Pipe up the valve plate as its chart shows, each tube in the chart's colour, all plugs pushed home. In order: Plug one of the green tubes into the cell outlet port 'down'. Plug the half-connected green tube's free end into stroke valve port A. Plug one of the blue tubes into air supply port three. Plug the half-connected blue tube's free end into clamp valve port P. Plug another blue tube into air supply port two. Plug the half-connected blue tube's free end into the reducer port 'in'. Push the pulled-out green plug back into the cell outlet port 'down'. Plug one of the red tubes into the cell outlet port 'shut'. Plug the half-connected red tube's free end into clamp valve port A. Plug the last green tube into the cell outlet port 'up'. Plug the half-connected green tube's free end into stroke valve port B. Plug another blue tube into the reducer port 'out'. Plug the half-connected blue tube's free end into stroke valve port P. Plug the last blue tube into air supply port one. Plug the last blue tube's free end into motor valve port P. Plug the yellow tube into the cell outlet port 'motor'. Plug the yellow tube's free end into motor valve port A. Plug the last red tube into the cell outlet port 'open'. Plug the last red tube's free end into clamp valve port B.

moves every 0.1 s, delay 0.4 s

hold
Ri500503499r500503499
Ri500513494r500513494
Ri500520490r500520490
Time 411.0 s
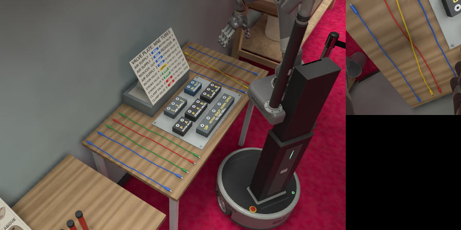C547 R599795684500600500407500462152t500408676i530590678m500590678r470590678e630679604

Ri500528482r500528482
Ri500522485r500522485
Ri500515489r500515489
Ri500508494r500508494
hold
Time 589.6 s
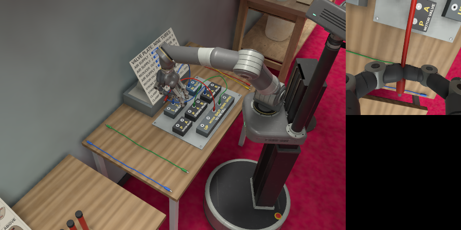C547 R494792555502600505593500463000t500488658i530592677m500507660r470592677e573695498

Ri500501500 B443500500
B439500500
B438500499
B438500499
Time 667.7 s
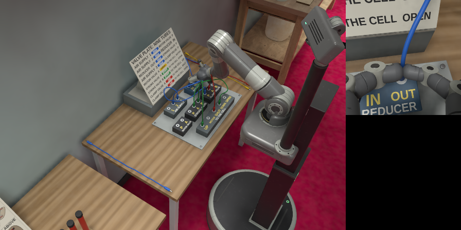C547 R533849656445565553570501572000t500488658i530600674m500508662r470599674e555721569

R502516497i500498501
Ri500498501r500498501
hold
hold
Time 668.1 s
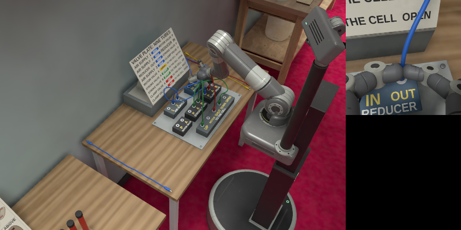C547 R533850656445565552570501572000t500488658i530597675m500508661r470597675e555722569

R502507498
R502503498t500518488
R501502498t500512491i500507497m500479484r500508496
Rt500501497i500517491m500496494r500520489
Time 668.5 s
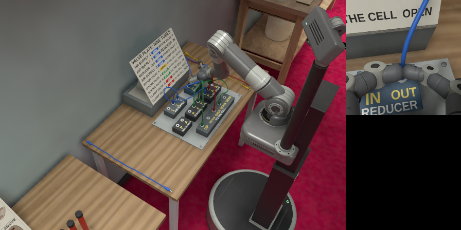C547 R534850656445566552570502572000t500488658i530595676m500508661r470595676e555722569

Rt500492499i500526484m500509498r500522487
Rt500491500i500522485m500511499r500520487
Rt500491501i500513490m500511500r500514489
Rt500492501i500506494m500506501
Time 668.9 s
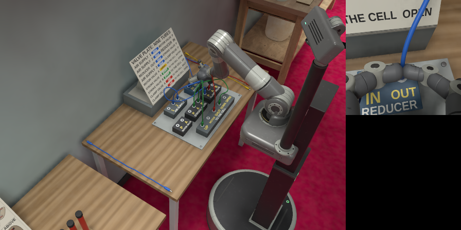C547 R534850656446566552570501572000t500487658i530602673m500509661r470602673e555721569

Rt500493501i500503497m500501500
hold
Rt500495501i500505496
R500502496
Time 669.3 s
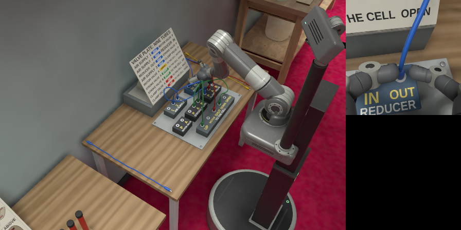C547 R534850656446566552570501571016t500481657i530623659m500520660r470623658e555722569

Ri500503497
Rt500496502
R500501495
R505493492t500497502
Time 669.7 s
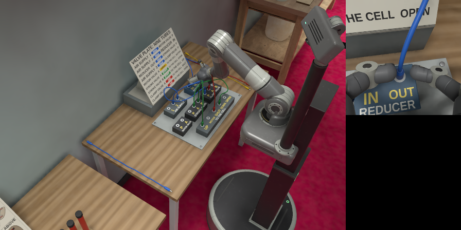C547 R534850656446566552570501571017t500479657i530624657m500519660r470625657e555722569

R511483490
R519472494
R525466503t500499500
R527465511
R527466514t500502500e532471504
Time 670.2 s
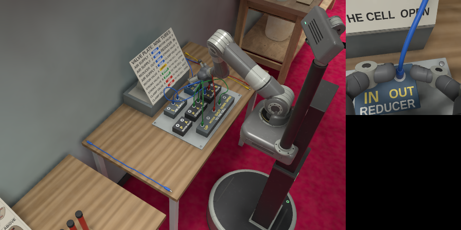C547 R535848655446566552570501572019t500477658i530625657m500519660r470625657e557718567

R524469513t500503499
R520473511
R513480508
R508487505
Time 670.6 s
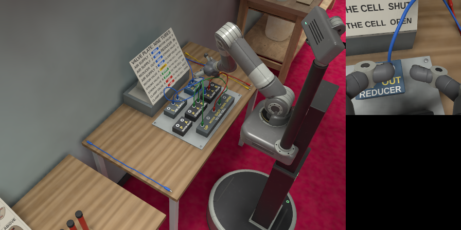C547 R546834657446566552569500572020t500476659i530625657m500519660r470625657e568705567

R505494503t500501500
hold
hold
hold
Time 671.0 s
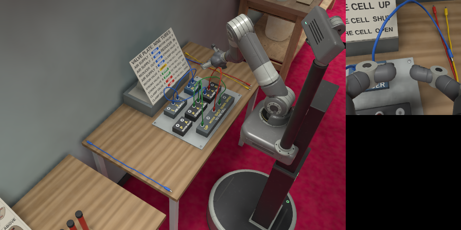C547 R554823661446566552569500572017t500478658i530625657m500519660r470625657e576699567

hold
hold
hold
hold
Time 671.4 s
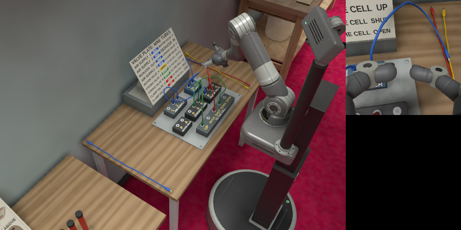C547 R555822662446566552569500572017t500479658i530625657m500519660r470625657e576699567

hold
hold
hold
hold
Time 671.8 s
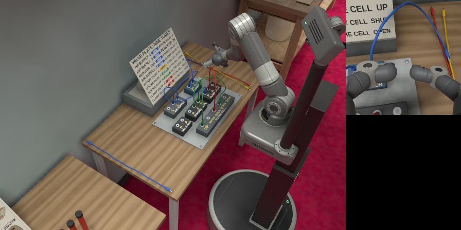C547 R555822662446566552569500572017t500479658i530625657m500519660r470625657e576699567

B501500497
B506500487
B513500473
R500500502 B521499460
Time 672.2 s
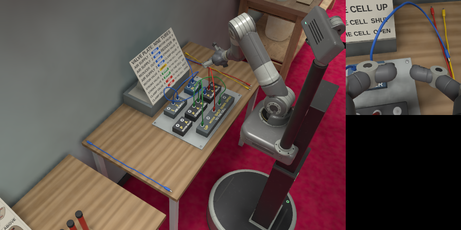C547 R555822662446566552569500572017t500479658i530625657m500519660r470625657e576699567

B527499448
R501500502 B531498440
B534498433
B535498430
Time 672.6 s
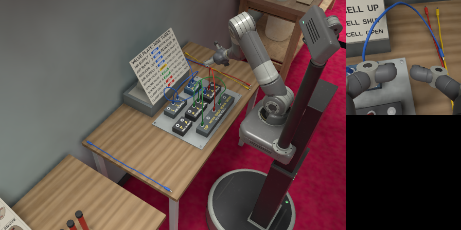C547 R560822668449566555573500568017t500479658i530625657m500519660r470625657e576699575

R500501500 B536498430
B534498433
B531498439
B526498448
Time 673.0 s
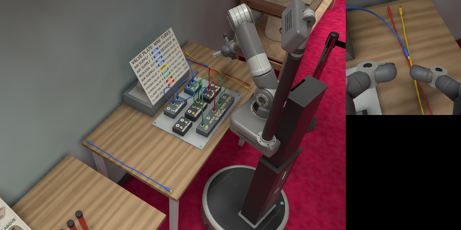C547 R581822690460566564585500553017t500479658i530625657m500519660r470625657e579699596

R500499499 B520499460
R499499499 B513499475
B507500488
R498499499
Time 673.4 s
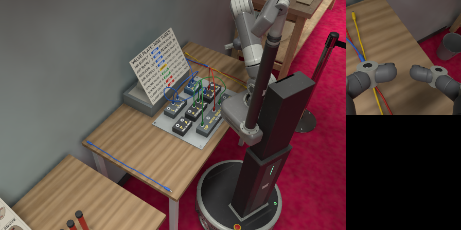C547 R606822708474566570594500535017t500479658i530625657m500519660r470625657e585699614

hold
hold
R501500500
hold
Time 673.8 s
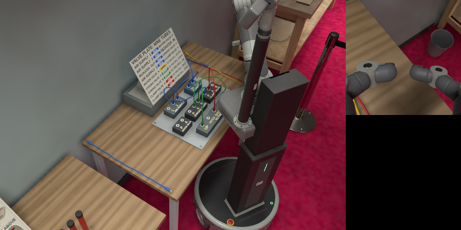C547 R615822712478566572596500529017t500479658i530625657m500519660r470625657e587699619

hold
hold
R495509488495496498500
R488518477489492496500
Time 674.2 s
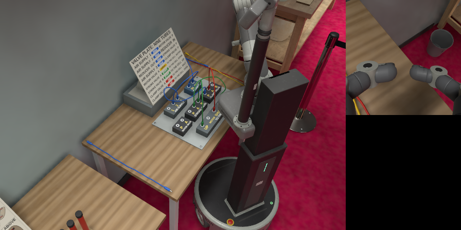C547 R615822712478566572596500529017t500479658i530625657m500519660r470625657e587699619

R476522478484488494500
R464524484481484492500
R459520494481484490500e469513502
R459515503482485489500e451524504
R457512508482484487500e450531505
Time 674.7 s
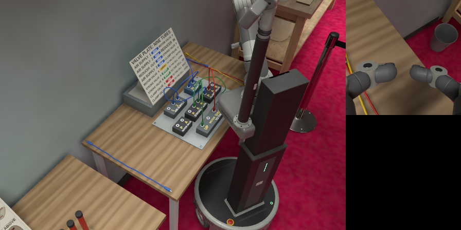C547 R611827706476574562593500536017t500479658i530625657m500519660r470625657e586698618

R456510512482484486500e455535506
R456509515483484485500e458540508
R454509516485484484500
R453510516486485484500
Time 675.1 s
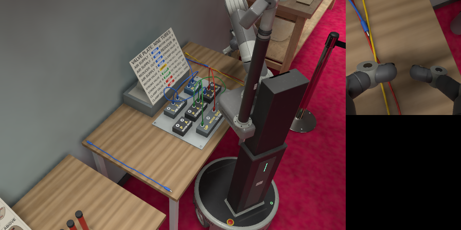C547 R593836704476591533582500558017t500479658i530625657m500519660r470625657e569707619

R455509515488486485500
R457509513490488486500
R465508511494492491500e495530511
R475506508497496496500e502517509
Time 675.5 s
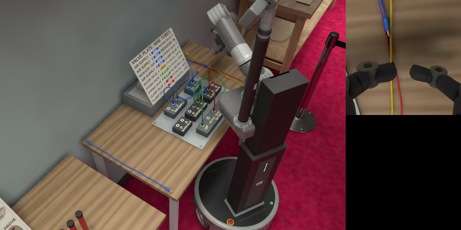C547 R574840710494600505565500576017t500479658i530625657m500519660r470625657e553726624

R489501505
hold
R499500500
hold
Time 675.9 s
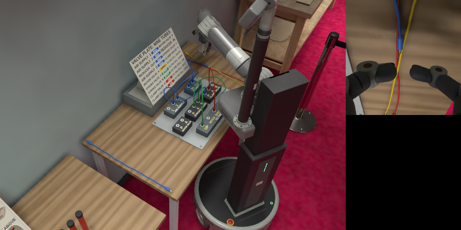C547 R557844715512599493553500584017t500479658i530625657m500519660r470625657e549740628

R500501500
R500511499500500497500
R501524497498500492500
R500535496497500488500
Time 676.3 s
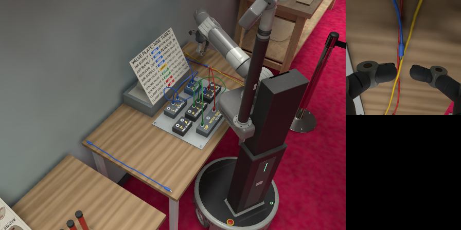C547 R555844716512599492553500585017t500479658i530625657m500519660r470625657e549741629

R501540497497500486500
R501539497497500488500
R500534498498500492500
R500526500500500496500
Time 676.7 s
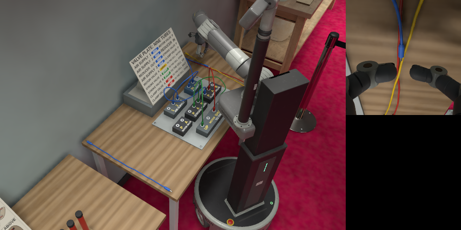C547 R555851715520598490553498585017t500479658i530625657m500519660r470625657e547750630

R500517500
R501508500
hold
hold
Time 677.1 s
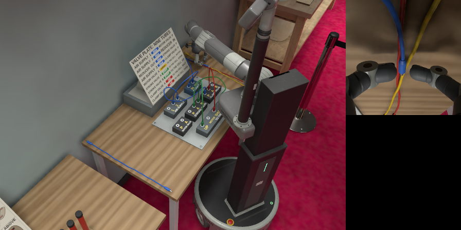C547 R556867713535593486553493585017t500479658i530625657m500519660r470625657e547767633

Rt500503500m500497501
Rt500505500m500496501
Rm500495500
Rt500504500m500494500
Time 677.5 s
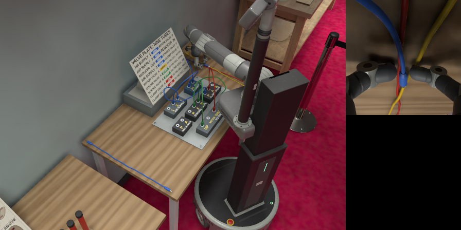C547 R556870714535593487553492585016t500479658i530625657m500518660r470625657e547768633

Rt500504500m500494500
Rt500504500m500495500
Rt500504500m500494500
Rt500504499m500494499
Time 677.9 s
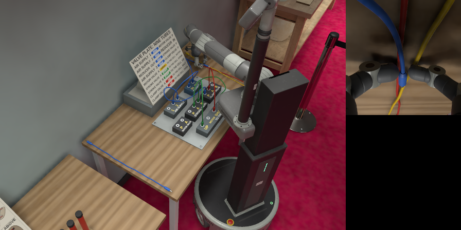C547 R556870714535593487553492585009t500483658i530625657m500516660r470625657e547768633

Rt500505499m500499499
Rt500505499
Rt500503498i500499501m500494497r500499501
Rt500508494i500494505m500483491r500494505
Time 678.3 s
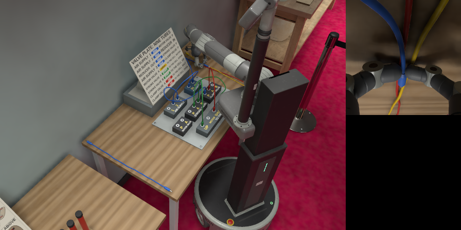C547 R556870714535593487553492585002t500486659i530625657m500512661r470625657e547768633

Rt500514490i500493506m500473483r500493506
Rt500516488i500493506m500471480r500493506
Ri500492506r500492506
Rt500516488i500492506r500492506
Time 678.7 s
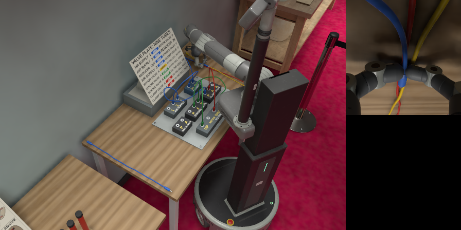C547 R556870714535593487553492585001t500488659i530624657m500512661r470625657e547768633

Ri500492506r500492506
Ri500492505r500492505
Ri500492505r500492505
Ri500492505r500493504
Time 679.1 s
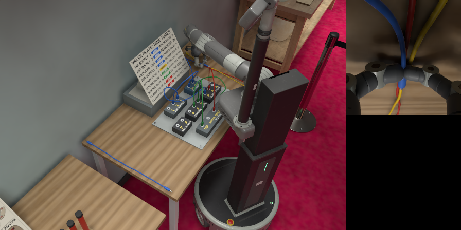C547 R556870714535593487553492585000t500489658i530616664m500509659r470616664e547768633

Ri500492505r500492504
Ri500492505
R500500499r500494503
R501488498499500501500i500492505r500494503
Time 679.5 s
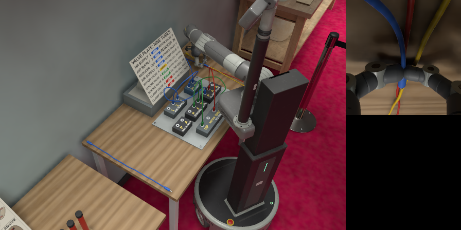C547 R556870714535593488553491585000t500489657i530613666m500509659r470606671e547768632

R503473497500499503500i500492505
R504465497501499503500i500492505
R504467497501500502500t500514491i500492504m500477485r500497501
R503481498500500501500t500511493i500491504m500481488
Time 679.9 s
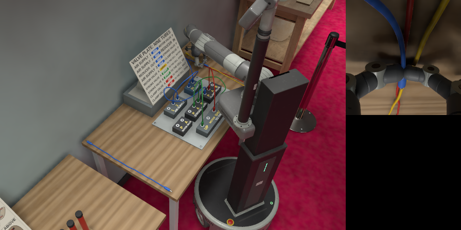C547 R556869714535593488553491585000t500489658i530610668m500509659r470599675e546766632

R501494500t500510494m500483490r500498501
Rt500508495i500494502m500485492
Ri500497501m500486492
Ri500499501r500501499
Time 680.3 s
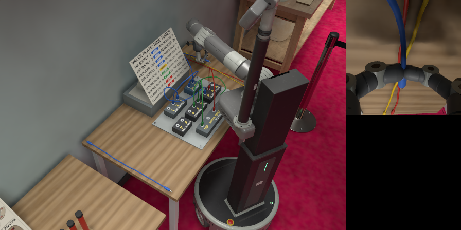C547 R557856713531594490552492585000t500489658i530600674m500509660r470594677e544753628

R501498499e498501499
R509489497e497491494
R519478493500499500500
R529465489500492500500t500509494m500485491r500501500
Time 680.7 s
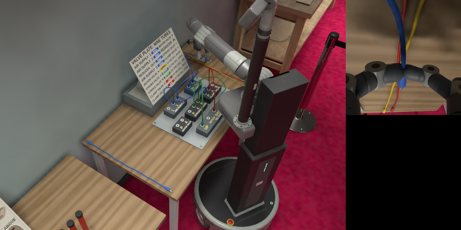C547 R558856713531594489552492585000t500489658i530593676m500509660r470593677e545753629

R535457486500484500500t500508495m500486492
R534452485499480500500t500510494i500501500m500483490
R532449485499478500500t500512492m500481488
R526445486499477500500t500513491m500478486
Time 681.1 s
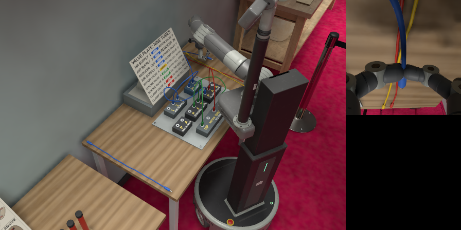C547 R563849710531594490550492586000t500489658i530594677m500509660r470594676e544743624

R519442486499476501500t500515490m500476484e518447468
R510439487499475501500t500517488m500474481
R501439488499474501500m500473480
R493439489498473501500
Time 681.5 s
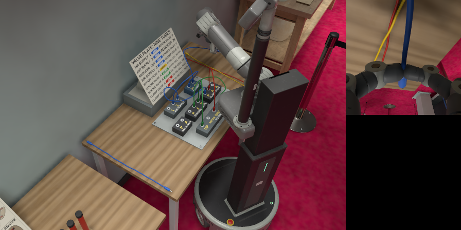C547 R578828704532595500521493598000t500489658i530595677m500509660r470595676e549718613

R486441489498472502500
R478445487497472503500
R471449484496472503500
R463458480496471503500
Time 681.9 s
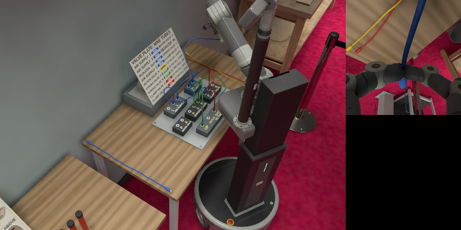C547 R581801699527596512482493598000t500489658i530595677m500508660r470595676e560696597

R458467478495471503500
R454476476494472503500e511492487
R452483475494472504500e505496491
R450488475493472504500
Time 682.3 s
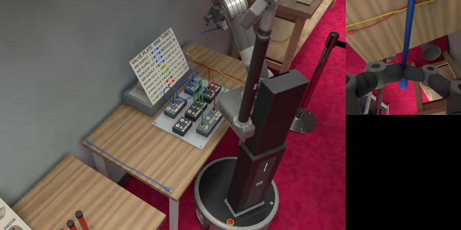C547 R570778692515597518442494581000t500489658i530595677m500508660r470595676e575683584

R451490473492472503500
R455492470491472502500
R459494466490473501500
R466495460489473501500
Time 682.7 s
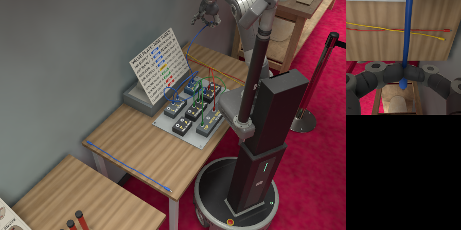C547 R549768681503599514413495549000t500489658i530595677m500508660r470595676e578681580

R473497454489473500500
R484499449489473499500
R493501447488473497500
R501502447487473496500
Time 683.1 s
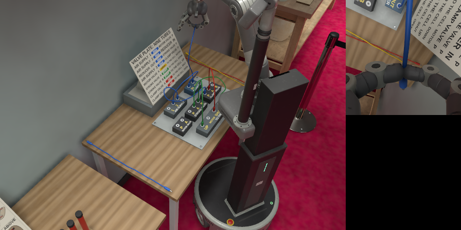C547 R530765667497600500400497509000t500489658i530595677m500508660r470595676e577681580

R506503447487474495500
R509504445488474493500t500517488
R510504444489474491500
R510505444489474489500e497499488
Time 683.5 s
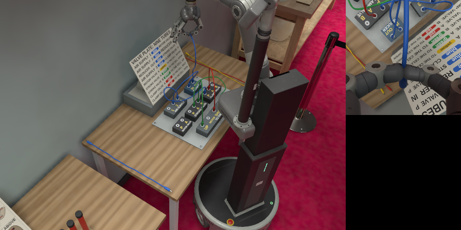C547 R524765644503599484406498467000t500489658i530595677m500508660r470595676e580680576

R510508445489475488500
R509517445490475487500
R508526448492475486500
R506539456493476485500
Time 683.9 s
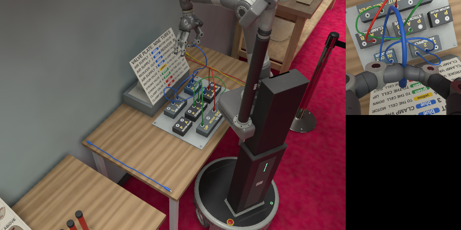C547 R529766619522594473426498433000t500489658i530595677m500508660r470595676e582678571

R504551466494477485500
R502559480496478485500t500516489m500475482r500499500
R500561490497480486500t500517488m500473480e443529498
R500562495498485489500e447532498
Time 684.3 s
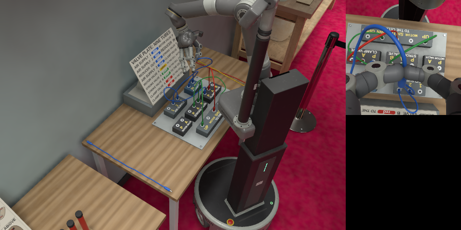C547 R533775596550583476457499410000t500489658i530595677m500508660r470595676e575680568

R500562498499491494500r500501500e456532500
R500561500500496498500
R500560501
R500555500
